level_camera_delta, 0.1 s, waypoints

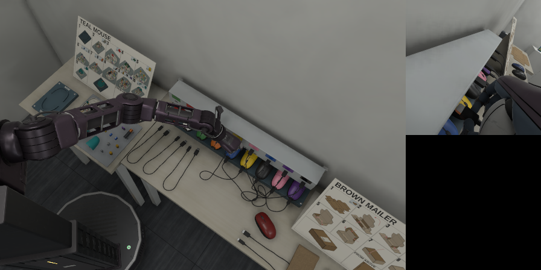R 140 1159 515, 12 98 15, 85 -3 -53, 5, tips 16 26 91, 15 50 92, 6 37 54, -8 34 49, -16 30 49. Base. Camera 1293, 2 90 43, 100 -2 0

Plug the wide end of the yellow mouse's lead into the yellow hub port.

R505499507500505500495t503524483i505477482m500500501r500500500l500501500 B500500500
